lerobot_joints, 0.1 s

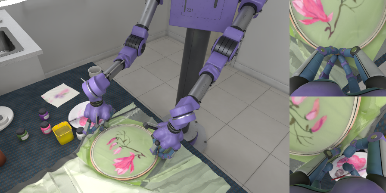R joints 38 9 54 43 -113 141, 691 -356 17, 0 -1 -100, -32 -95 1, 13, tips 0 2 177, 34 0 132, 0 34 132, -34 0 132. L joints 55 -17 23 31 -85 92, 733 -39 24, 6 -29 -96, -57 -80 21, 12, tips 0 15 178, 14 4 177, -2 -16 178, -17 -3 179. Camera 1280 70 844, -72 -23 -66, -32 95 1
{"right_j1.pos": 38.4, "right_j2.pos": 8.6, "right_j3.pos": 54.0, "right_j4.pos": 43.1, "right_j5.pos": -113.0, "right_j6.pos": 140.9, "right_grip.pos": 7, "right_thumb_x.pos": 0.0, "right_thumb_y.pos": 1.9, "right_thumb_z.pos": 177.0, "right_index_x.pos": 34.4, "right_index_y.pos": 0.2, "right_index_z.pos": 132.4, "right_middle_x.pos": 0.2, "right_middle_y.pos": 34.4, "right_middle_z.pos": 132.2, "right_ring_x.pos": -34.4, "right_ring_y.pos": 0.2, "right_ring_z.pos": 131.7, "left_j1.pos": 54.5, "left_j2.pos": -17.0, "left_j3.pos": 23.0, "left_j4.pos": 30.6, "left_j5.pos": -84.8, "left_j6.pos": 92.3, "left_grip.pos": 6, "left_thumb_x.pos": 0.0, "left_thumb_y.pos": 15.3, "left_thumb_z.pos": 178.1, "left_index_x.pos": 13.7, "left_index_y.pos": 3.6, "left_index_z.pos": 177.4, "left_middle_x.pos": -2.1, "left_middle_y.pos": -16.3, "left_middle_z.pos": 178.2, "left_ring_x.pos": -16.8, "left_ring_y.pos": -2.5, "left_ring_z.pos": 178.7}

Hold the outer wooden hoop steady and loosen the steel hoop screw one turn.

{"right_j1.pos": 38.1, "right_j2.pos": 8.5, "right_j3.pos": 54.2, "right_j4.pos": 43.7, "right_j5.pos": -113.3, "right_j6.pos": 141.1, "right_grip.pos": 22, "right_thumb_x.pos": 0.0, "right_thumb_y.pos": -27.9, "right_thumb_z.pos": 189.3, "right_index_x.pos": 34.8, "right_index_y.pos": 0.1, "right_index_z.pos": 131.8, "right_middle_x.pos": 0.2, "right_middle_y.pos": 34.4, "right_middle_z.pos": 131.5, "right_ring_x.pos": -34.5, "right_ring_y.pos": 0.2, "right_ring_z.pos": 131.6, "left_j1.pos": 55.4, "left_j2.pos": -17.0, "left_j3.pos": 20.7, "left_j4.pos": 30.3, "left_j5.pos": -83.2, "left_j6.pos": 91.8, "left_grip.pos": 6, "left_thumb_x.pos": 0.0, "left_thumb_y.pos": 15.6, "left_thumb_z.pos": 178.3, "left_index_x.pos": 15.3, "left_index_y.pos": -0.3, "left_index_z.pos": 178.3, "left_middle_x.pos": 0.0, "left_middle_y.pos": -15.7, "left_middle_z.pos": 177.8, "left_ring_x.pos": -16.1, "left_ring_y.pos": 0.4, "left_ring_z.pos": 178.5}
